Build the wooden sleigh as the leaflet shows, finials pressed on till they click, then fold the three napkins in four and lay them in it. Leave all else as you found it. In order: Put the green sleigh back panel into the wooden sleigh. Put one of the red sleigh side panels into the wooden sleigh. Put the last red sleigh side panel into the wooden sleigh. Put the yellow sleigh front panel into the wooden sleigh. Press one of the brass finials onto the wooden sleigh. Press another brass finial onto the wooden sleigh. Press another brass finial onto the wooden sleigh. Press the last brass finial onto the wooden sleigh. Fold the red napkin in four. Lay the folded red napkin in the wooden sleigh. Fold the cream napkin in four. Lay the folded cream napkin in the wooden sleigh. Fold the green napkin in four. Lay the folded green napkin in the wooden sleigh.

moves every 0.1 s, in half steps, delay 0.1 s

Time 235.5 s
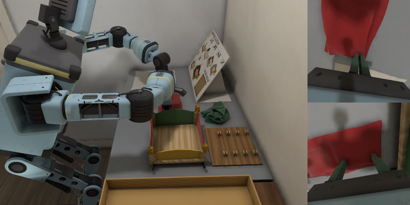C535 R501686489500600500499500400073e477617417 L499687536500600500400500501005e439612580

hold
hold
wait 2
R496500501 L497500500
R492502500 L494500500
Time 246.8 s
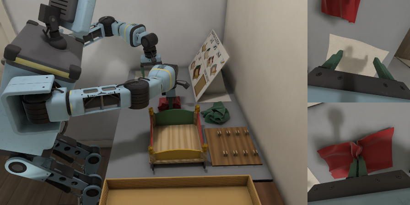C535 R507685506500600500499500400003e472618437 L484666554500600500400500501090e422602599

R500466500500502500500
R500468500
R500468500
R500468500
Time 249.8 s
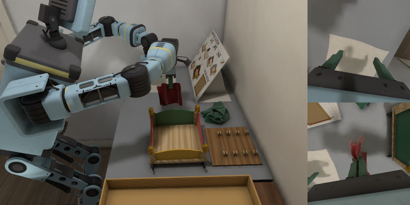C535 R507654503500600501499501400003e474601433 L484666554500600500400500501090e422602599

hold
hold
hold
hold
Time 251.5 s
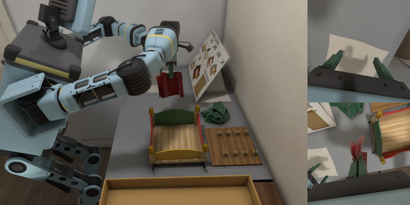C535 R508629485500600500498500400003e475589416 L484666554500600500400500501090e422602599

R502482438506500500500
R501490436507500501500
R501496436507500501500e493504427
R501500436510500501500e491502427
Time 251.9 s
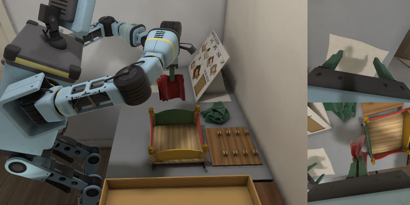C535 R508626473500600505498505400003e475589405 L484666554500600500400500501090e422602599

R501502436511500500500e488510424
R501508436511500500500e485520424
R501518442514500500500e485526429
R501530448514500500500e482530432
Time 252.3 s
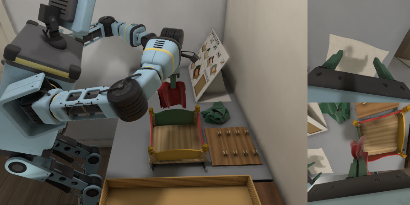C535 R508628458500599515498515401003e471593384 L484666554500600500400500501090e422602599

R501538456514500500500e481532437
R499542463513500501500e481532448
R500534475511500500500
R500524483508500500500
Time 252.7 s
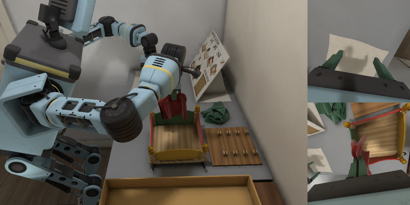C535 R508636450501597524498524403003e467599373 L484666554500600500400500501090e422602599

R498512490
R500504497
hold
hold
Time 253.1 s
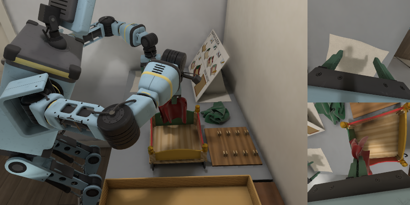C535 R508638449500597526498526403003e466601371 L484666554500600500400500501090e422602599

hold
hold
hold
hold
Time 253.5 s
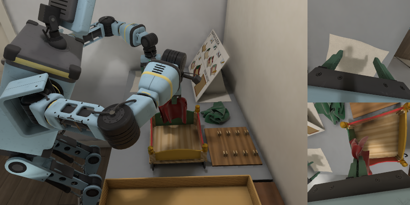C535 R508638449500597526498526403003e466601371 L484666554500600500400500501090e422602599

hold
hold
hold
R500504503
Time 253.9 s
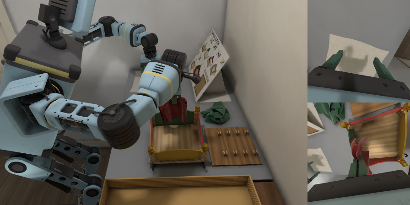C535 R508638449500597526498526403003e466601371 L484666554500600500400500501090e422602599

R501510504503500500500
R503518506506500500500
R503522508506500500500
R504526510506500500500
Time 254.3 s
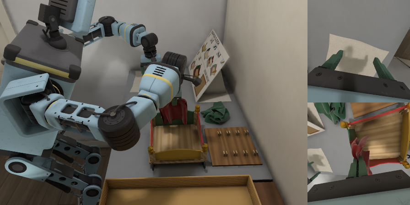C535 R509641450500596528498528404003e466603371 L484666554500600500400500501090e422602599

R504528510506500500500
R503530506506500500500
R500530503506500500500
R500528497506500500500
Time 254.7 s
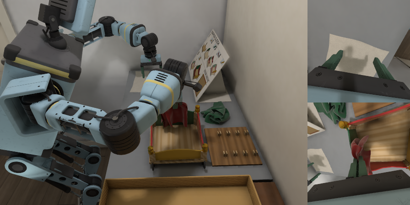C535 R509648452500595532498532405003e466607370 L484666554500600500400500501090e422602599

R501526493507500498500
R501526487
R500522483506500500500
R498520479
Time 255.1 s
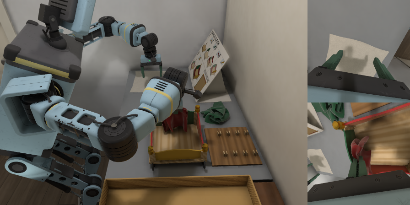C535 R509653449501593536499536407003e464610367 L484666554500600500400500501090e422602599

R498516476506500500500
R498518476
R498518476504500501500
R500518477506500500500
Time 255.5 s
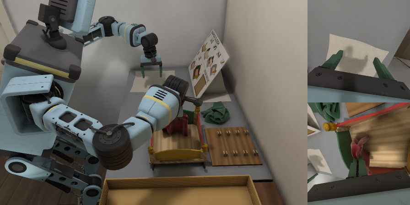C535 R509657444500592539499539408003e461612362 L484666554500600500400500501090e422602599

R500520477
R500520477504500499500
R501520479506500500500
R500520477506500500500
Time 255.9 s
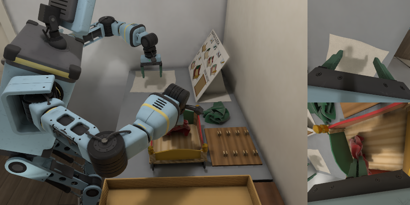C535 R509661439501591542499542409003e457614358 L484666554500600500400500501090e422602599

R498520479506500500500
R498520479
R500520480504500501500e488498486
R500522480506500500500e486504486
